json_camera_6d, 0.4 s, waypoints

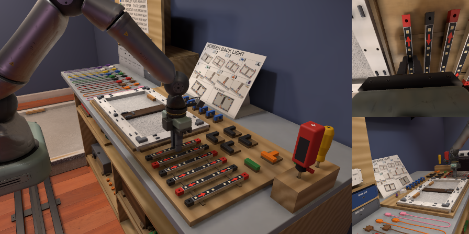R 2 100 858, 0 90 44, 53 37 -76, 15. Camera 502, 0 -90 -44
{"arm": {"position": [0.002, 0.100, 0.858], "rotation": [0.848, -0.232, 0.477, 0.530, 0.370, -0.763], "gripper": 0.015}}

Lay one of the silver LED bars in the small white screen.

{"arm": {"position": [0.001, 0.090, 0.854], "rotation": [0.848, -0.232, 0.477, 0.530, 0.370, -0.763], "gripper": 0.000}}
